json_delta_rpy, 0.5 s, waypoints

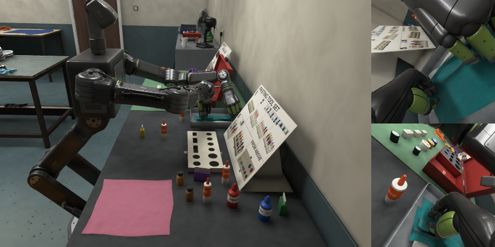R 490 175 28, 6 0 -100, 1 100 0, 8, tips 15 35 124, 21 58 125, 4 58 125, -12 59 122, -27 61 109. L 661 175 32, 34 1 -94, 1 100 1, 8, tips 15 -35 124, 21 -58 125, 4 -58 125, -12 -58 122, -28 -61 109. Base. Camera 367 -1126 620, 2 90 -44, 100 -2 2

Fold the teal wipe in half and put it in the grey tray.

{"right": {"position": {"x": 0.0, "y": -4.2, "z": -2.9}, "thumb": {"thumb_x": -0.2, "thumb_y": -0.3, "thumb_z": 0.1}, "index": {"index_x": 0.0, "index_y": 0.2, "index_z": 0.1}, "middle": {"middle_x": 0.0, "middle_y": 0.2, "middle_z": 0.1}, "ring": {"ring_x": 0.0, "ring_y": -0.1, "ring_z": 0.0}, "little": {"little_x": 0.1, "little_y": 0.0, "little_z": 0.0}}, "left": {"position": {"x": -0.3, "y": -3.3, "z": -3.5}, "thumb": {"thumb_x": 0.0, "thumb_y": 0.2, "thumb_z": 0.0}, "index": {"index_x": 0.0, "index_y": -0.1, "index_z": 0.0}, "middle": {"middle_x": 0.0, "middle_y": -0.2, "middle_z": 0.1}, "ring": {"ring_x": 0.0, "ring_y": -0.1, "ring_z": 0.0}, "little": {"little_x": 0.1, "little_y": -0.1, "little_z": 0.0}}, "base": {"forward": -0.3, "left": -0.1, "turn_left": 0.0}}
